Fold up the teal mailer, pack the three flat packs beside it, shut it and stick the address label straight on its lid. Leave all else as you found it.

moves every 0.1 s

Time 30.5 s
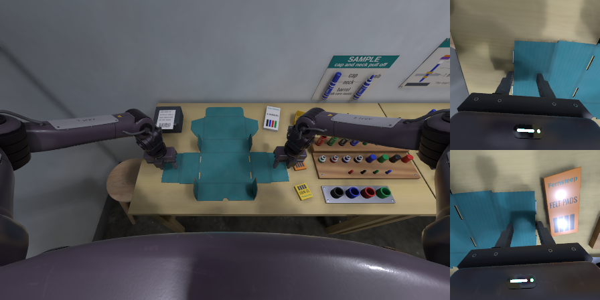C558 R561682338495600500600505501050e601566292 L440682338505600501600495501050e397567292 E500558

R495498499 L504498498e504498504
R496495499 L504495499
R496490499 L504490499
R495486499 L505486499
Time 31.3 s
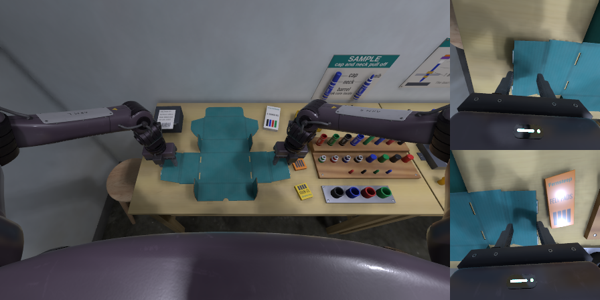C558 R559674338494600500600506501050e603561291 L441674337506600500600494501050e395563291 E500558

R506512500500500505500 L494511500500500495500
R505514500500500505500 L495514499500500495500
R502512498500500504500 L497512499500500496500
R500508499500500503500 L500508499501500497500
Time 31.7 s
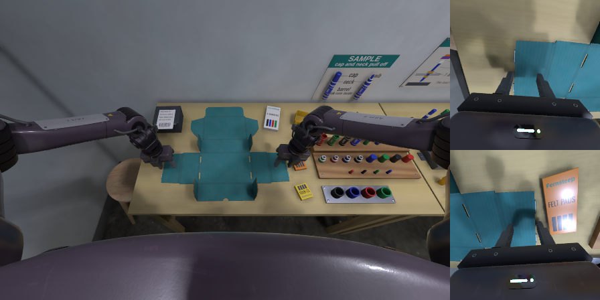C558 R561679338488599500599512501050e604565289 L439679337512599500599488501050e394566289 E500558

R496504499 L504504499
R494499499 L506499499
R493492499 L508492499e505495506
R491484499 L509484499
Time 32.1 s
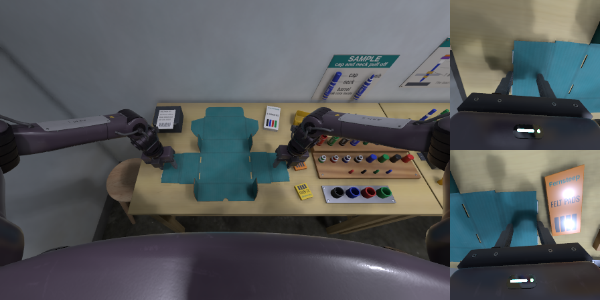C558 R560680338487599499599513501052e604565289 L440680337513599500599487501051e394565289 E500558

R487479499 L513479500
R482479499 L517479499
R478481499 L522481499
R474484499 L526484500
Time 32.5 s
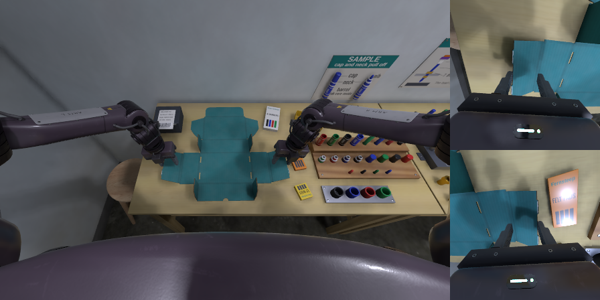C558 R557671339489599500599511500053e604562290 L443671338511599501599489502053e393562291 E500558

R470488498500499503507 L530488500500501497507
R468493498 L532493500500501495500
R467499498500498507500e492502506 L533498500500501493500
R468504498500499508500 L532504500500501492500
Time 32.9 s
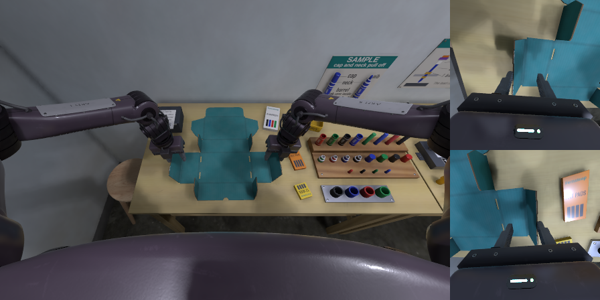C558 R549665340490599500599510500052e601560295 L451665339511599501599489501051e397561295 E500558

R471511498499499507500 L530511500
R475517498 L526517500
R479522498 L521522500
R484526498 L516525500e513512506
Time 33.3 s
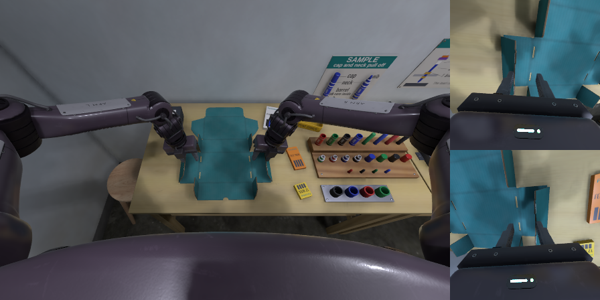C558 R535667340484599500599516501050e596563298 L465667339516599500599484501050e403564299 E500558

R486524499500500501500 L514523500e512510505
R487514498 L513515498
R491513496 L509514496
R494513496 L505513496
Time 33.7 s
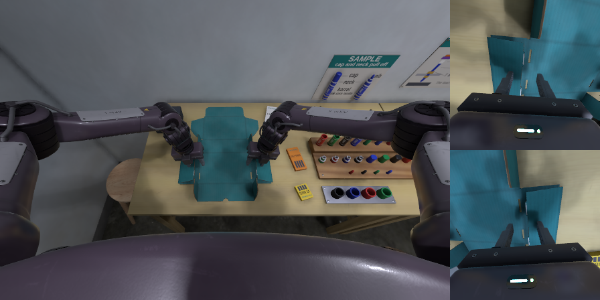C558 R530675338483599499599517501050e591568297 L470675337517599500599483501050e407568298 E500558

R497509498 L503508498
R500502499 L500501499
R506489499 L495489499
R511478499500500500510e511485498 L489478499500500500510
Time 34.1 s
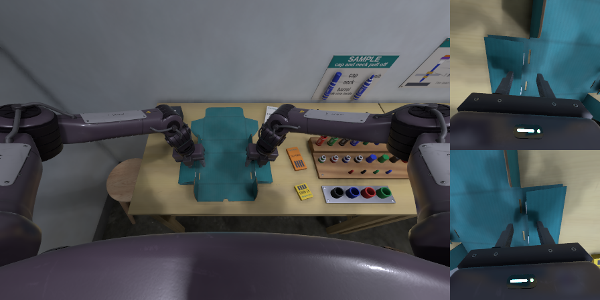C558 R530676337483599499599517501050e591568297 L470676337517599500599483501050e407568298 E500558

R516474500500500499500 L484474499
R518476499500500498525 L482476498500500501525
R520483499500500497500 L480484499500500503500e493487498
R521493500500500496540 L480493499500500505528
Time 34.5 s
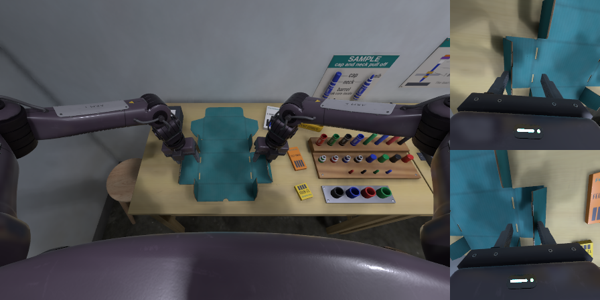C558 R538666338486599500599514501060e598561295 L462666337515599501599485501075e401562296 E500558

R516506500500500496500 L484505499500500505500
R509516499500500495526 L491516499500500504511
R500522499500500496500 L500523500500500504500
R493525499500500497500 L507525499500500503500
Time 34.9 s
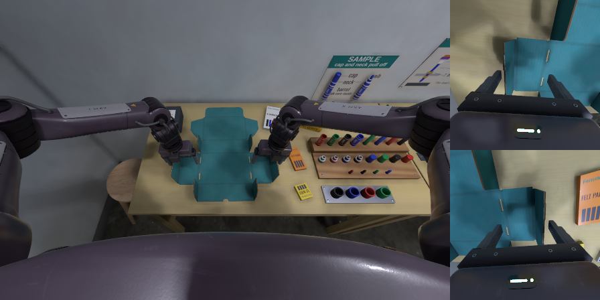C558 R542672338492600500600508501100e595564296 L458672337508600500600492501100e403564297 E500558

R492523498 L508522499
R493517499 L506517499
R496511499 L504512499
R497508498 L503508499
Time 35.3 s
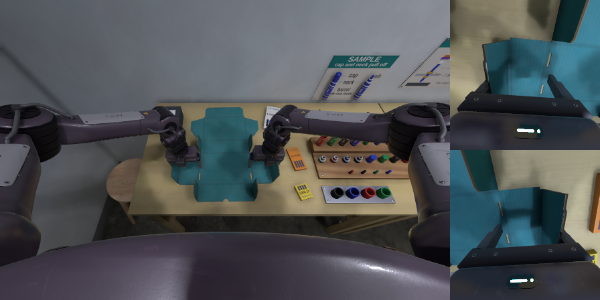C558 R539680338493600499600507501100e590569297 L461680337507600500600493501100e408569298 E500558

R499504499 L502504499
hold
hold
R496500499 L503500497
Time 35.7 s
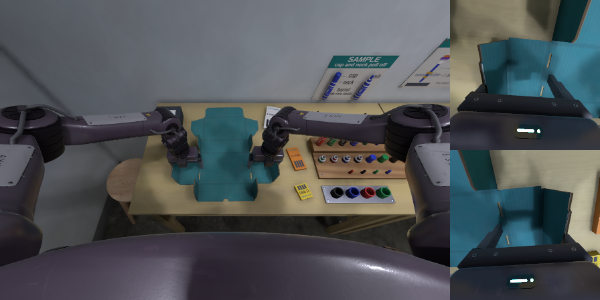C558 R539681338494600499600506501100e590569298 L461681338506600501600494501100e409570299 E500558

R493500498e493500504 L506499495500499500500
R491499497e494499504 L508499496e506499503
R491499497 L506499498
R496498499 L503498499
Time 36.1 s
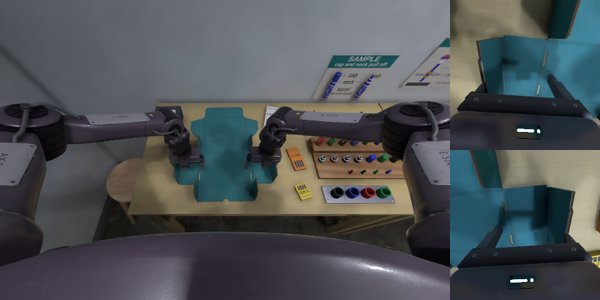C558 R537681337494600500600506501101e588569299 L463681336506600501600494501100e410569299 E500558

R497497499 L501497499
R497494499 L502494499500500499500
R497491499 L502491499
R497488499 L503489499
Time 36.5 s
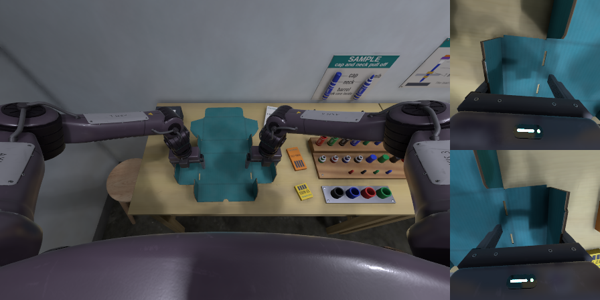C558 R536679337494600499600506501101e589568299 L463679336506600500600494502101e409569299 E500558

R496487499 L504487499
R494485499 L505485500
R492484499 L507484500
R491483499 L510483499
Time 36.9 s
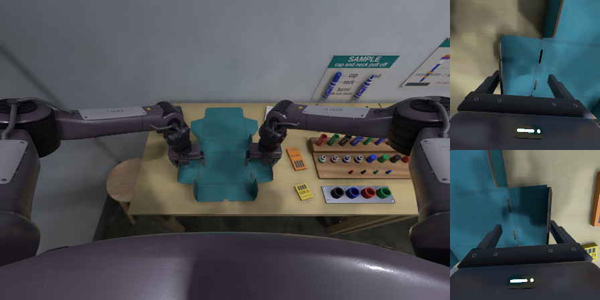C558 R535674337494600499600506501101e590566299 L465674336506600500600494502101e408566299 E500558

R489482499 L511482499
R486481499 L513482499
R484482499 L516482500
R483485499e490493506 L517484500e511493507
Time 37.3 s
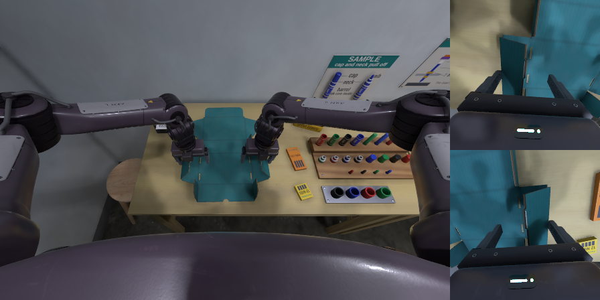C558 R530667337494600500600506501100e588563300 L470667336506600500600494502100e409564301 E500558

R483488499 L516488499e512494507
R487491499 L512492499
R494494499 L506495499
R509494499 L491494499
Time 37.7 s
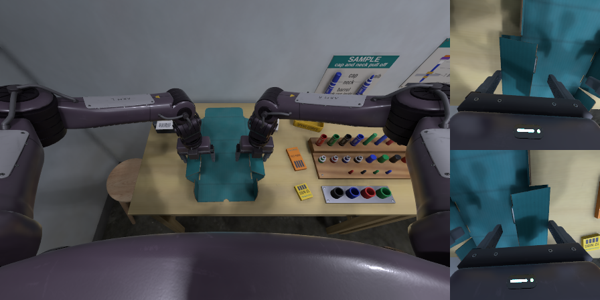C558 R525663337494600499600506501100e586561302 L475663336506600500600494501100e412562302 E500558

R523491499 L477491499
R529485499 L471485498
R527480499501499500500 L473480497
R514477499501497500500 L484478498500502500500
